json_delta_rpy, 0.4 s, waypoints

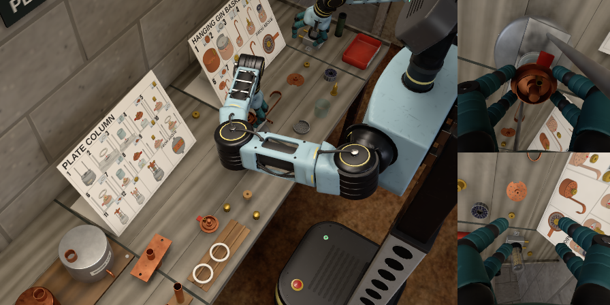R 469 -352 244, 32 -9 -94, 90 34 27, 58, tips 19 -37 131, 19 37 131, -19 37 131, -19 -37 131. L 468 6 170, 0 0 -100, 94 34 0, 41, tips 18 29 130, 19 -28 131, -19 -28 131, -19 29 131. Base. Camera -19 843 1358, 32 -48 -82, -83 -56 0

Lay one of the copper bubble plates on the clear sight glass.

{"right": {"position": {"x": 0.0, "y": 0.3, "z": 0.2}, "thumb": {"thumb_x": 0.0, "thumb_y": -0.2, "thumb_z": 0.0}, "index": {"index_x": 0.0, "index_y": 0.6, "index_z": -0.1}, "middle": {"middle_x": 0.0, "middle_y": 0.4, "middle_z": 0.0}, "ring": {"ring_x": 0.0, "ring_y": -0.6, "ring_z": 0.0}}, "left": {"position": {"x": -0.3, "y": -0.2, "z": -0.7}, "rotation": {"roll": 0.1, "pitch": 0.1, "yaw": 0.0}, "grip": 0.46, "thumb": {"thumb_x": 0.1, "thumb_y": 4.8, "thumb_z": 0.0}, "index": {"index_x": 0.0, "index_y": -5.8, "index_z": 0.1}, "middle": {"middle_x": 0.0, "middle_y": -5.9, "middle_z": 0.0}, "ring": {"ring_x": 0.0, "ring_y": 4.8, "ring_z": 0.0}}, "base": {"forward": 0.1, "left": 0.0, "turn_left": 0.0}}
